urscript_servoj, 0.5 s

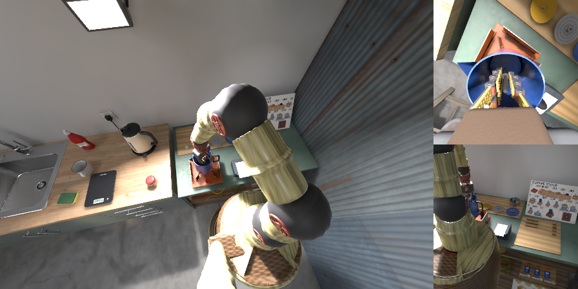R joints -30 8 44 103 0 25 -11, 419 227 1046, 0 0 -100, 66 -75 0, 15. Torso joints 424. Base. Camera 43 188 1899, 50 -6 -87, -11 -99 0
servoj([-0.5270, 0.1349, 0.7722, 1.7957, 0.0009, 0.4340, -0.1944])
rq_move(226)
set_torso([0.424])
set_base([0.000, 0.000, 0.0000])

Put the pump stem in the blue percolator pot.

servoj([-0.5265, 0.1420, 0.7743, 1.7913, -0.0001, 0.4314, -0.1940])
rq_move(204)
